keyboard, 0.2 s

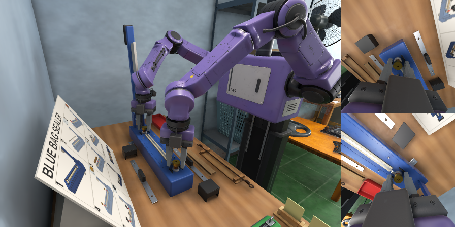R -106 340 683, 0 100 0, -98 0 19, 32. L 28 341 445, 0 100 0, -98 0 19, 32. Base. Camera 1231, 1 37 93, 100 -3 0

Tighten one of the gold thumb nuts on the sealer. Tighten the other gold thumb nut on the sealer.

R> d1 e12 x15 L> e12 x15
